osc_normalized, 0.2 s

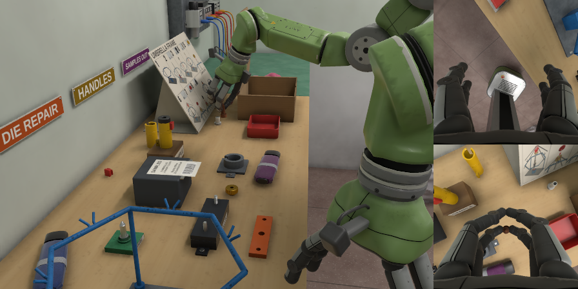R 404 -542 143, 31 -32 -90, -72 -69 -1, 0, tips 19 -6 146, 18 7 146, -18 12 146, -18 -12 147. L 437 296 179, 9 -3 -100, 44 -89 7, 126, tips 18 74 147, 18 -74 147, -18 -74 147, -18 74 147. Base. Camera 647 602 522, -18 -90 -40, -98 21 -3

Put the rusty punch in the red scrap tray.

[-0.272, -0.216, -0.009, -0.028, -0.029, -0.185, 1.00, 0.000, 0.000, 0.000, 0.000, 0.000, 0.000, 0.000, 0.000, 0.000, 0.000, 0.000, 0.000, 0.000, 0.000, 0.000, 0.000, 0.000, 0.000, -1.00, 0.000, 0.000, 0.000, 0.000, 0.000, 0.000, 0.000, 0.000, 0.000, 0.000, 0.000, 0.000, 0.000, 0.000, 0.000]
